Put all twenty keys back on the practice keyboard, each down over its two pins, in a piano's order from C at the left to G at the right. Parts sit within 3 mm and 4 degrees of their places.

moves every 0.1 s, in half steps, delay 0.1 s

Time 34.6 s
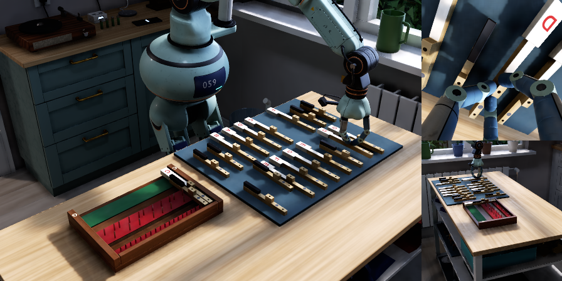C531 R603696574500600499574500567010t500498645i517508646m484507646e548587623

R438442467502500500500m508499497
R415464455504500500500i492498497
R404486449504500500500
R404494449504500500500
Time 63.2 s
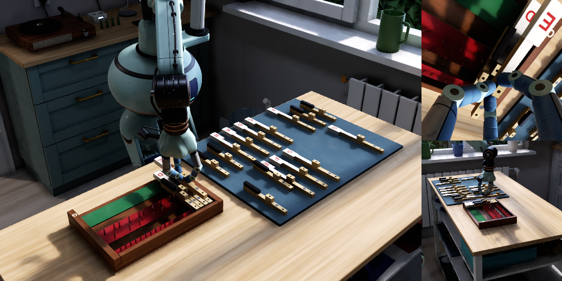C531 R477685508503599512574490567010t500497644i517506646m483507646e468578574

R486512493
R496504498
hold
hold
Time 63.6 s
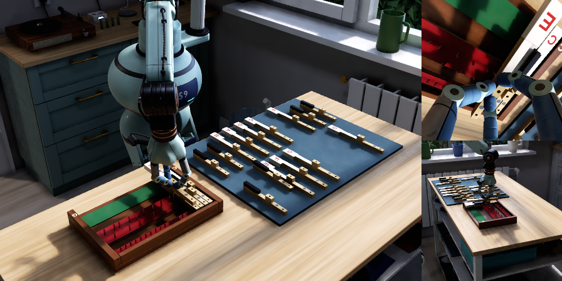C531 R474687506503599511574490567010t500497644i517506646m483507646e467580573

R498504502500506498500
R498510502500510498500
R498514500
R500514500
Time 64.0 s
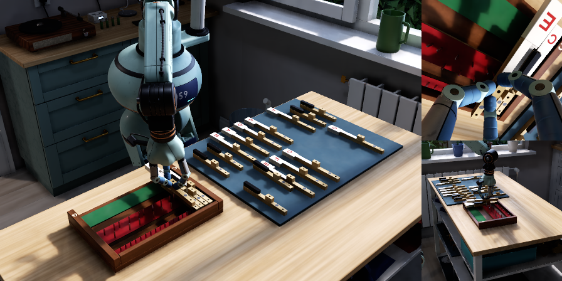C531 R474688507504599511576489564010t500497644i517506646m483507646e467580573

R500514500
R500512500
R500508500
R500508500
